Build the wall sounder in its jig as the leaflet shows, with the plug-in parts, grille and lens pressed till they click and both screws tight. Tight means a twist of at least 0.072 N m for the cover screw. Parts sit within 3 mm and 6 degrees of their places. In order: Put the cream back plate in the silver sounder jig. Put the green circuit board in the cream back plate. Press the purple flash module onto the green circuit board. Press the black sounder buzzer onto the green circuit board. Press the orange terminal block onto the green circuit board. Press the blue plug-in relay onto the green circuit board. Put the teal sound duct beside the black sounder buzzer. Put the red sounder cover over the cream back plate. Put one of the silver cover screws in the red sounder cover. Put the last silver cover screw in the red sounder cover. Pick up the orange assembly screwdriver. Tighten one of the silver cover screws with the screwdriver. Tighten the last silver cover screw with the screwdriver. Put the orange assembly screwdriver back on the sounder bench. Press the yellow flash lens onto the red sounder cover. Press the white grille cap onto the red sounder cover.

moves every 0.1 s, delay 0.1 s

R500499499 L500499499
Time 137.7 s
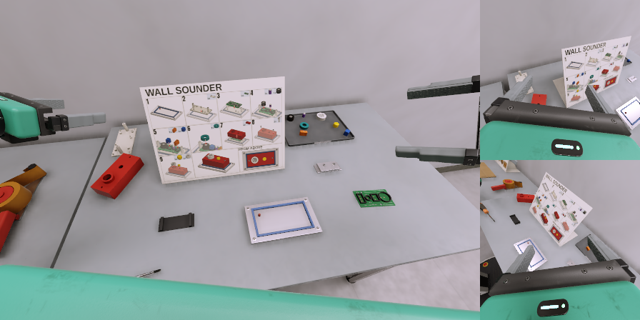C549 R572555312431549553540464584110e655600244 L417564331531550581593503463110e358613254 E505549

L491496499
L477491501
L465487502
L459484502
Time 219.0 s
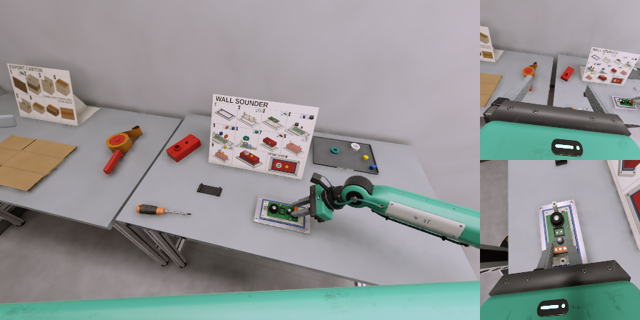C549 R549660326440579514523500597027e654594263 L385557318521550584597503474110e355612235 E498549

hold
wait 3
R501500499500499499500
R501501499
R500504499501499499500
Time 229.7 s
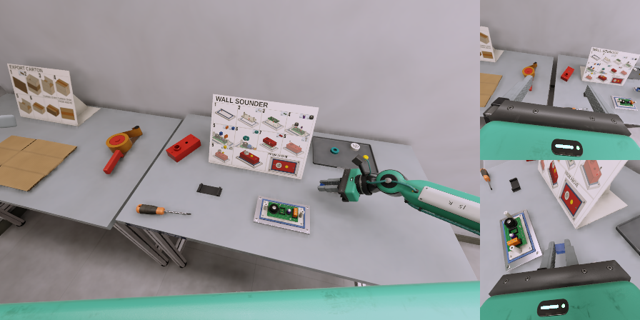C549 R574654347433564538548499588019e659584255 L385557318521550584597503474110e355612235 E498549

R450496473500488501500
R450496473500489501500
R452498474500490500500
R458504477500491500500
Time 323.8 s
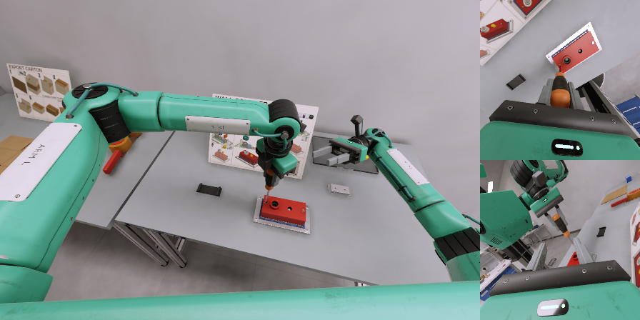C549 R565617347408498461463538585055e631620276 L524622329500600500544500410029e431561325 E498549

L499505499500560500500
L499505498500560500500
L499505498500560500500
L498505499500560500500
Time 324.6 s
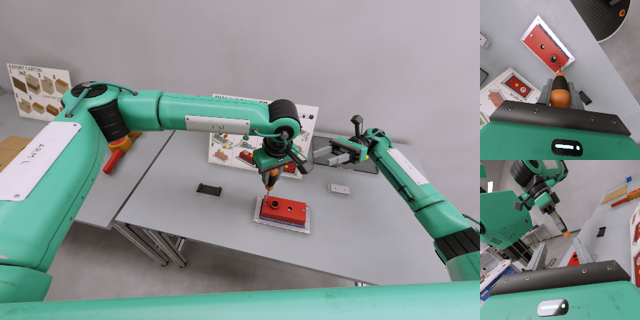C549 R565617347408498461463538585055e631620277 L524622329500600500405500469029e431560325 E498549

L498505499500560500500
L498505499500560500500
L498505499500556500500
L499505499500536500500
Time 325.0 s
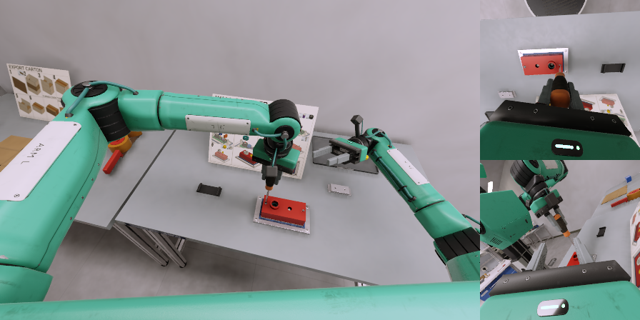C549 R565617347408498461463538585055e631620277 L524622329500600500415500552029e431560325 E498549

hold
hold
L499505498500501500500
L498504498
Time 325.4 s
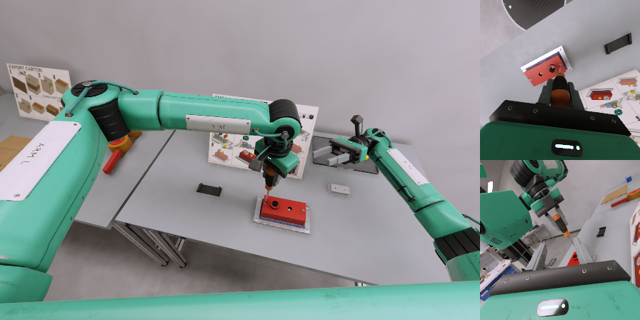C549 R565617347408498461463538585055e631620277 L524622329500600500435500576029e431560325 E498549

L498501499
L499497499500497500500
L499496499500477500500
L499496498500455500500
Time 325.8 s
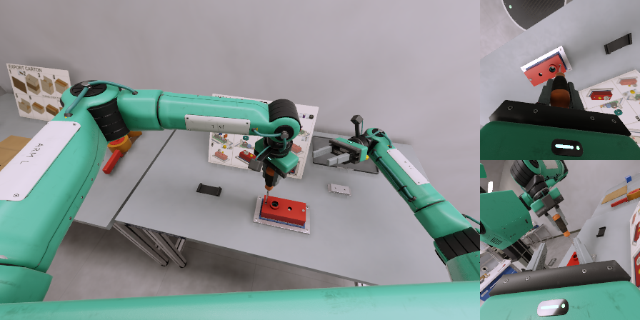C549 R565617347408498461463538585055e631619276 L524622328500600500434500575029e431560325 E498549

L499498498500444500500
L499499499500442500500e501496500
L499499499500442500500
L499499499500441500500
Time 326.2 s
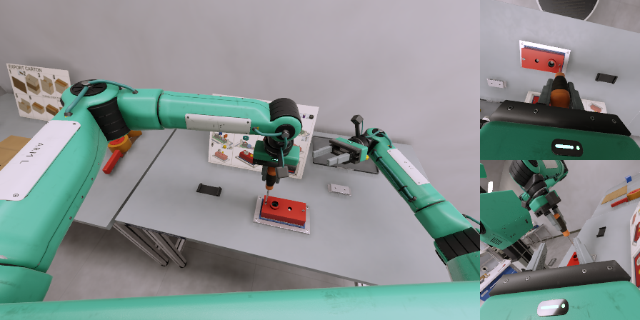C549 R565617347408498461463538585055e631619276 L524621328500600500401500511029e431559325 E498549

L499499498500441499500
L499499499500441499500
L499499499500441500500
L499499499500441500500
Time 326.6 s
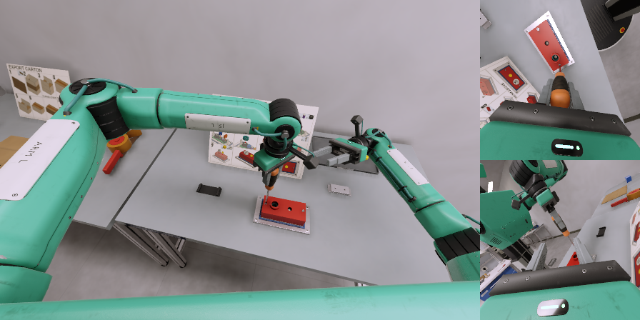C549 R565617347408498461463538585055e631619276 L524621328500600500427500432029e431559325 E498549

L499499499500442500500
L499499499500442499500
L499499499500441500500
L499499498500441500500
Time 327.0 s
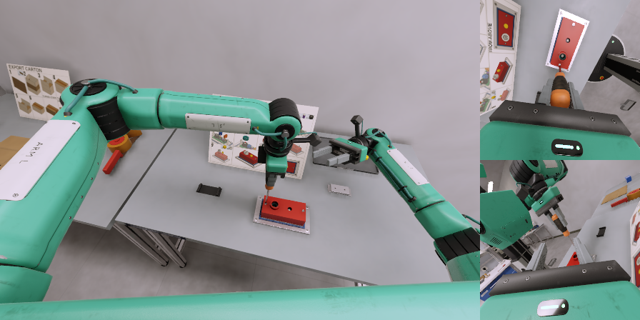C549 R565617347408498461463538585055e631619276 L524621328500600499503499400029e431559325 E498549

L499499498500442500500
L499499499500441500500
L499499499500441500500
L499500499500441500500e501497500
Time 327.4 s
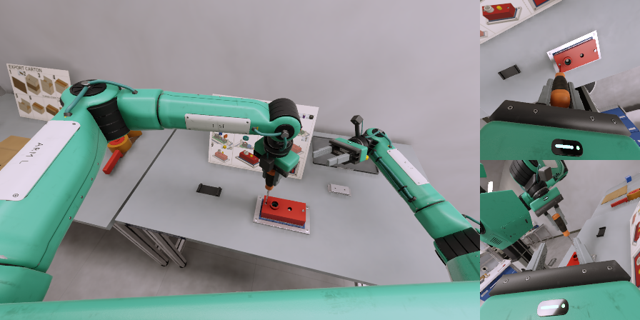C549 R565617347408498461463538585055e631619276 L524621328500600499578500437029e431560325 E498549

L499500499500442500500
L499499499500442500500
L498499498500441500500
L498499499500445500500
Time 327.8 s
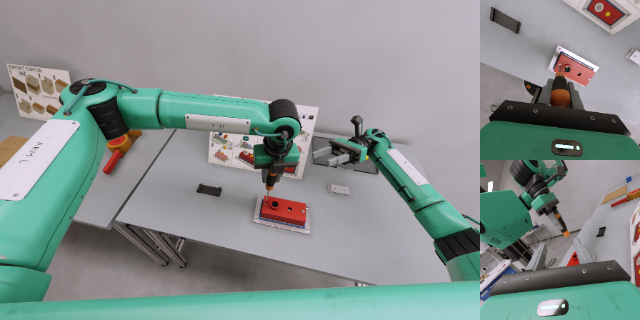C549 R565617347408498461463538585055e631620276 L524622328500600500599500517029e431559325 E498549

L499502499500465500500
L499505499500491500500
L499505498500522500500
L499505498500546500500
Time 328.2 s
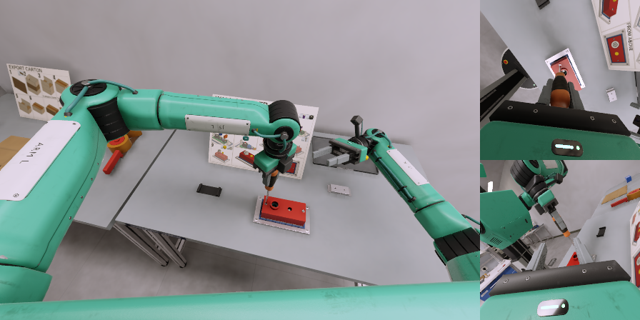C549 R565617347408498461463538585055e631620276 L524622328500600500578500563029e431559325 E498549

L499505499500558500500
L499505499500560500500
L499505499500560500500
L499505499500560500500
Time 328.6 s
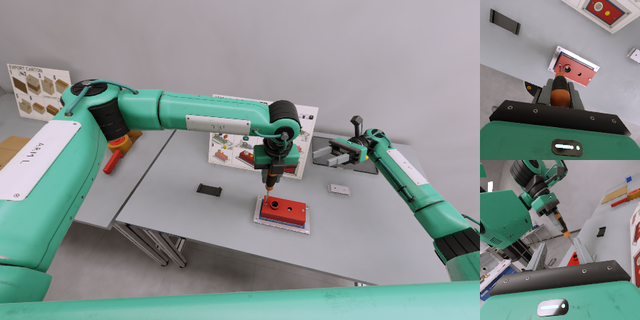C549 R565617347408498461463538585055e631620276 L524623329500600500600500494029e431559325 E498549

L498505499500561500500
L498505498500561500500
L498505498500560500500
L499505499500560500500
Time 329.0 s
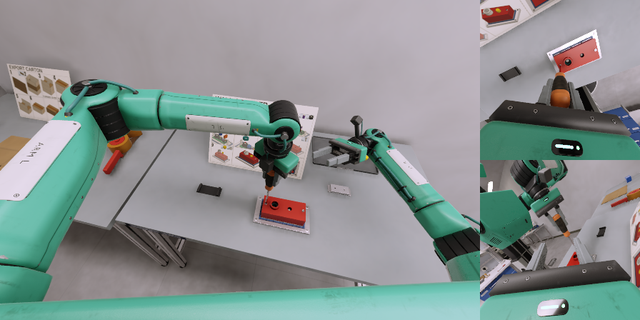C549 R565617347408498461463538585055e631620277 L524623329500600500560500420029e431559325 E498549

L499505499500560500500
L499505499500561500500
L499505499500561500500
L499505499500560500500
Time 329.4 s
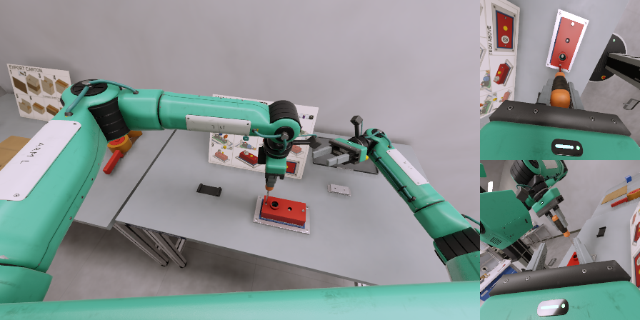C549 R565617347408498461463538585055e631620277 L524623329500600500478500402029e431559325 E498549

L498505498500561500500
L498505498500561500500
L499505499500560501500
L499505499500560501500
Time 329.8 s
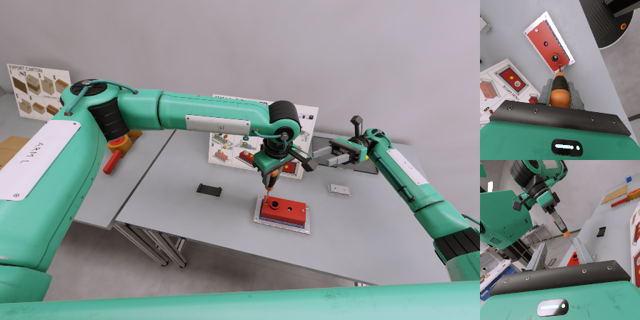C549 R565617347408498461463538585055e631620276 L524623329500600500412500453029e431559325 E498549

L498505499500561501500
L498505499500562500500
L498505499500561500500
L498505499500557500500
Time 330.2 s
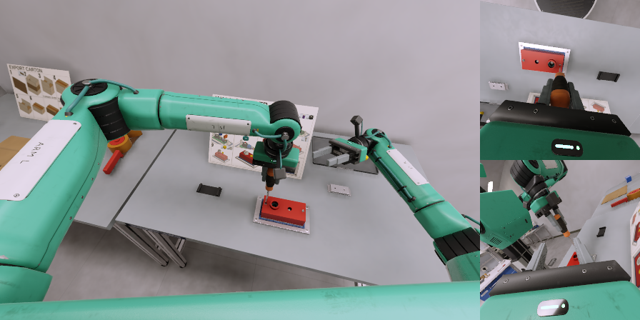C549 R565617347408498461463538585055e631620277 L524623329500600500407500536029e431559325 E498549

L499505499500538501500
hold
L499505498500505500500
hold
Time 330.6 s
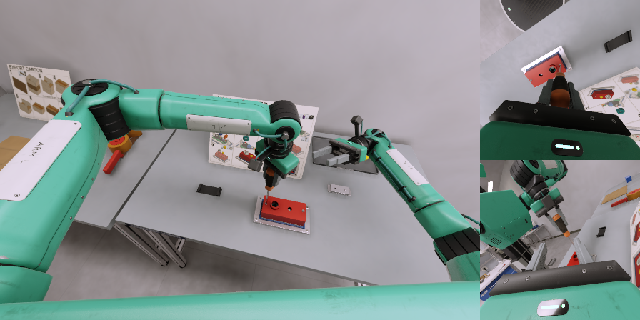C549 R565617347408498461463538585055e631620277 L524623329500600500438500578029e432559325 E498549

L498505499500502500500
L498505499500496500500
L498504499500490500500
L499502499500492500500
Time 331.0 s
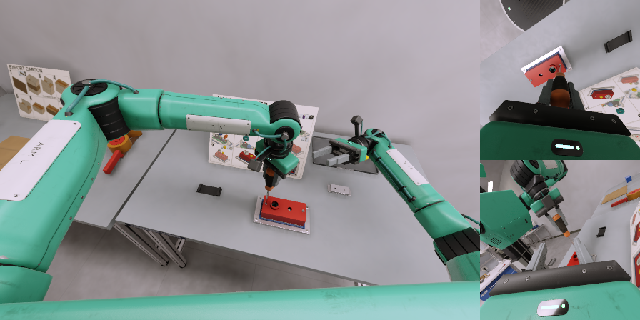C549 R565617347408498461463538585055e631620277 L524623329500600500436500577029e431559325 E498549

L499498499500497500500
L499494499
L499489498500498500500
L503489497500487500500
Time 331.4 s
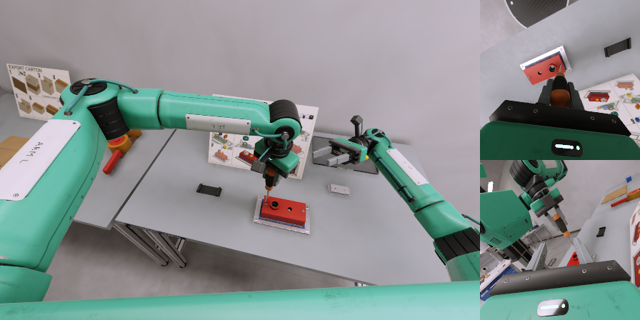C549 R565617347408498461463538585055e631620276 L524622328500600500430500572029e431559325 E498549

L508491496500473500500
L512493495500461500500
L515493495500453500500
L514493494500449500500e517494500
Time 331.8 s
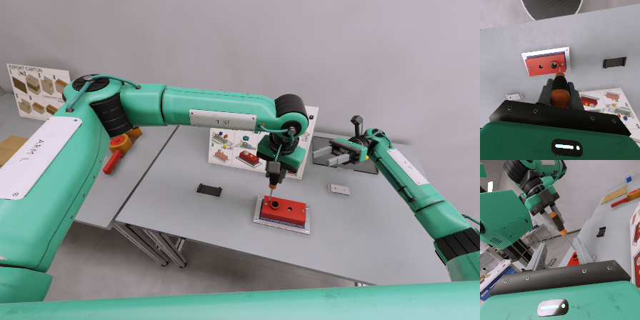C549 R565617347408498461463538585055e631620276 L527618328499600500410500543029e435557325 E498549

L514494494500448499500e515494500
Re498501502 L513495495500449499500e514496500
L513496495500449499500
L513497495500449500500
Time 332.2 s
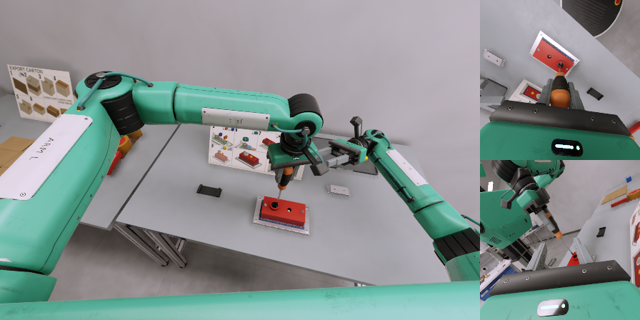C549 R565618347408498461463538585055e631620276 L533617326500600500404500471029e441555325 E498549

L513495495500449500500
L513498494500448500500
L513498494500448500500
L513499495500448500500
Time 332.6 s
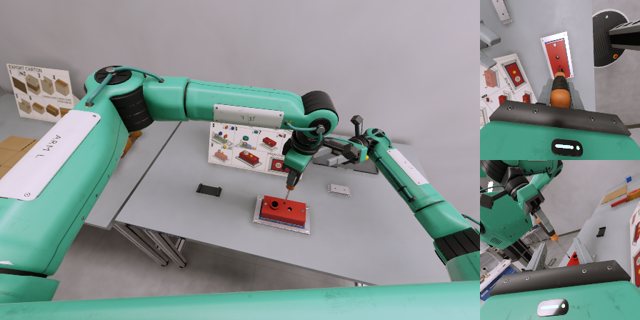C549 R565617347408498461463538585055e631620276 L539615324500600499450499413029e447553325 E498549

L513499495501449499500
L513500495501448499500
L513500494500449500500
L514501494500449500500
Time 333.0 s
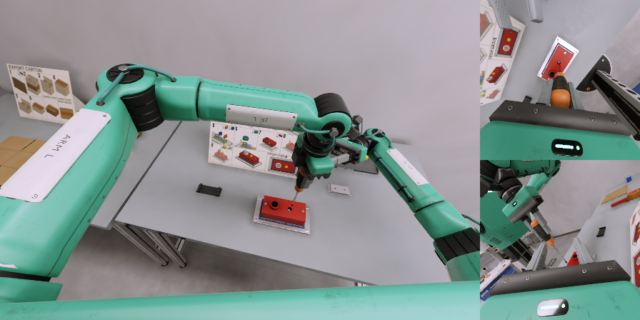C549 R565617347408498461463538585055e631620276 L545615322500600500523500403029e452552324 E498549

L514502495500449500500
L514503495500452500500
L512504495500458499500
L509503495500468499500
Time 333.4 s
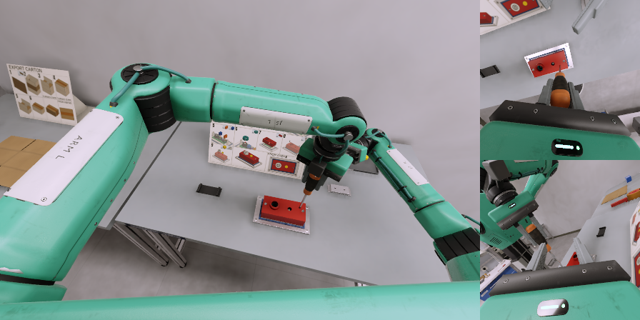C549 R565617347408498461463538585055e631620276 L552617321500600499582500443029e459551323 E498549

L506501497500479500500
L503500498500490500500
hold
hold
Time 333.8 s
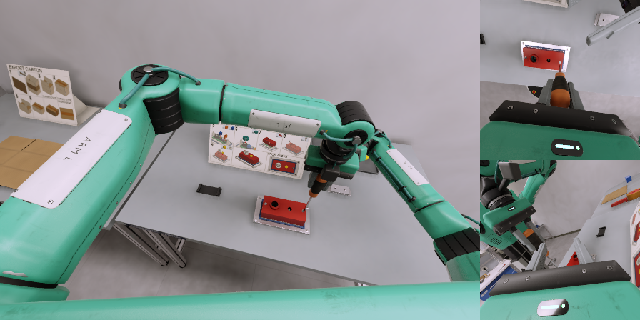C549 R565617347408498461463538585055e631620276 L555618320500600500596500474029e462551322 E498549

hold
hold
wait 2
L499499499501506500500
L499499499501512500500
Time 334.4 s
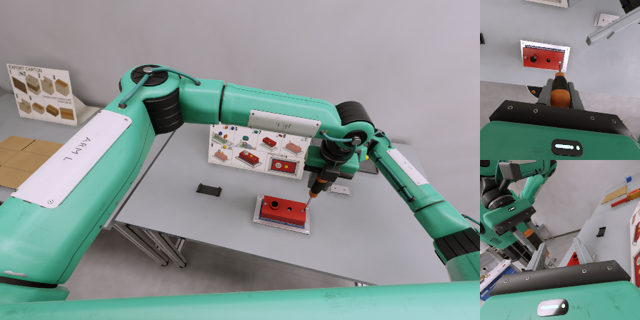C549 R565617347408498461463538585055e631620276 L555618320500600500596500473029e462551322 E498549

L499500499500516500500
L499500500500518500500
L499500500500519500500
L499500500500519500500
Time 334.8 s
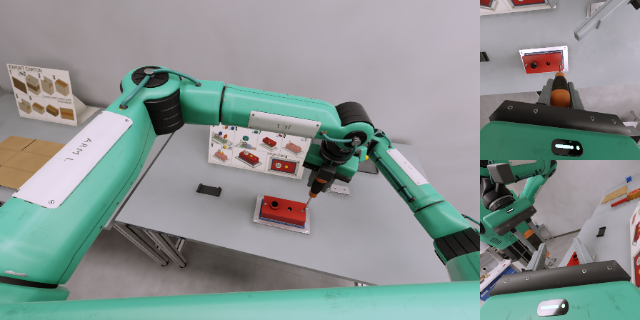C549 R565617347408498461463538585055e631620276 L555618320500600500587500450029e462552322 E498549

L499500500501519500500
L499500500501519500500
L499500499500517500500
L499500499500513500500
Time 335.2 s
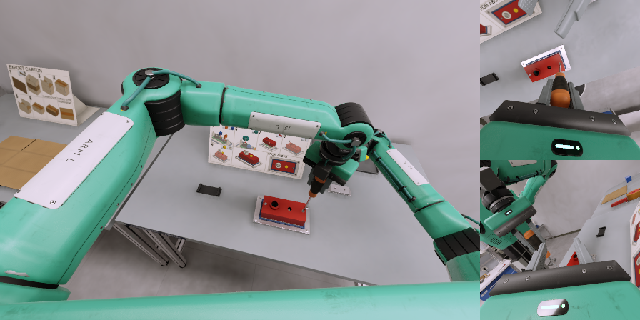C549 R565617347408498461463538585055e631620276 L555619321500600500570500428029e462553322 E498549

L499502500500508500500
L499505499
L499506499
L499506498
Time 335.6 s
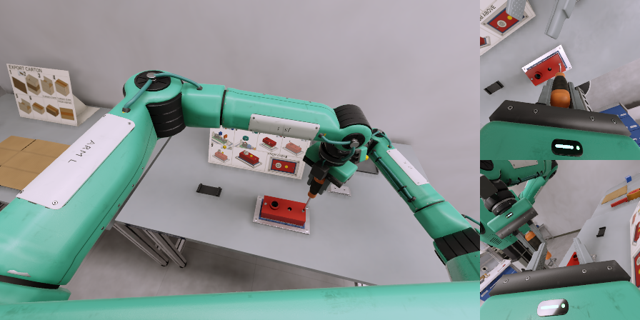C549 R565617347408498461463538585055e631620276 L555621321500600500562500422029e462554322 E498549

L499505499
hold
hold
hold
